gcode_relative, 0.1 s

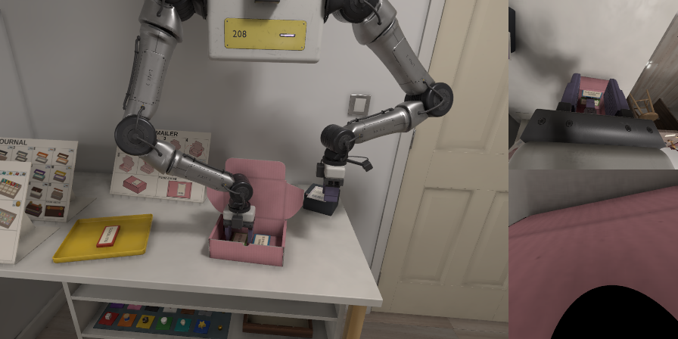R 106 -61 836, -1 0 -100, 18 98 0, 61. L 125 213 1001, 0 0 -100, 98 -18 0, 40. Base. Camera 911 -59 1401, -92 5 -38, 4 100 3

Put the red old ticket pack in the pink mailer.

T1 G91 G1 X-0.2 Y-2.4 Z24.7 A0.0 B0.0 C1.0 S60.8
